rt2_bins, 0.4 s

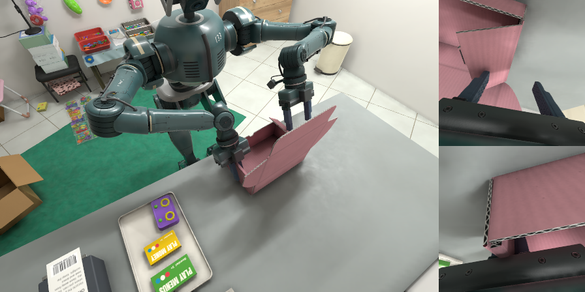R 517 -119 23, 48 1 -88, -2 100 0, 9. L 508 129 128, 49 -5 -87, -3 100 -7, 80. Base. Camera 793 -362 661, -52 32 -79, 54 84 -2

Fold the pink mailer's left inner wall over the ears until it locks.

0 128 128 128 128 128 128 255 128 113 102 138 129 127 70 128 128 128
